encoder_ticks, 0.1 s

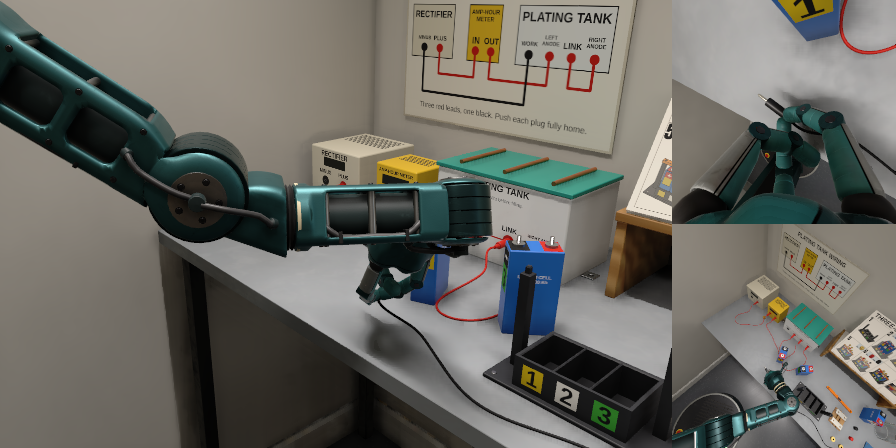R joints 57 45 43 67 -104 83, 481 -313 56, 31 36 -88, -57 -67 -47, 14, tips 0 29 105, 7 4 149, -7 4 149. Torso joints 627. Base. Camera -223 -572 437, 85 39 -35, 42 -91 0
2694,2564,2542,2812,860,2989,14,0,29,105,7,4,149,-7,4,149,627,0,0,2048

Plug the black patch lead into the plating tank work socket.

2696,2495,2682,2847,820,3092,19,0,29,105,-11,-6,135,11,-6,135,627,0,0,2048
